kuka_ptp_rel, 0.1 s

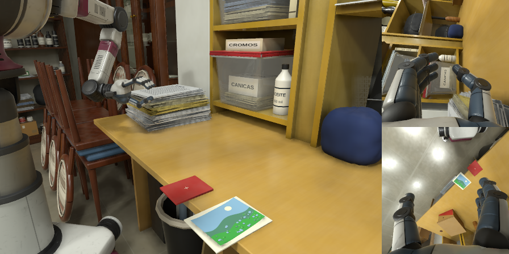R joints 161 18 26 106 -27 -66 -58, 453 -187 464, 0 0 -100, 0 100 0, 126, tips 0 -75 145, 23 74 147, 0 74 147, -23 74 147. L joints 75 82 13 124 -88 95 -36, 298 405 185, 100 -6 0, 0 0 -100, 28, tips 0 24 145, 23 -22 147, 0 -22 146, -23 -22 147. Torso joints 278. Camera 631 -498 362, -18 93 -32, 98 18 -2

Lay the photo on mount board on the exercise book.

R: PTP_REL {A1 -0.33, A2 -0.06, A3 -0.06, A4 -0.02, A5 -0.08, A6 0.24, A7 -0.01}
L: PTP_REL {A1 -3.05, A2 -4.68, A3 3.92, A4 0.40, A5 3.87, A6 2.21, A7 -2.55}
SET_torso({t1 1.7})
